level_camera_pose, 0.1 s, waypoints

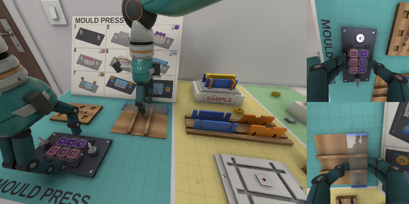R -28 214 298, 0 100 0, 14 0 99, 41, tips 0 -29 145, 12 29 146, -12 29 146. L -186 208 146, 4 99 11, 14 -11 98, 55, tips 0 37 146, 12 -35 147, -12 -35 147. Base. Head -12 34. Camera 242, 0 57 82, 100 0 0
R493553325500600500514500599041t500500500i500500500m500500500 L453552287504599511514489598055t500500500i500500500m500500500 B500500500 E500500

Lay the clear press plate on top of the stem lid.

R493553325499600500515500599025t500507498i500495499m500495499 L453550286503599512513488598056i500499500m500499500 E502499
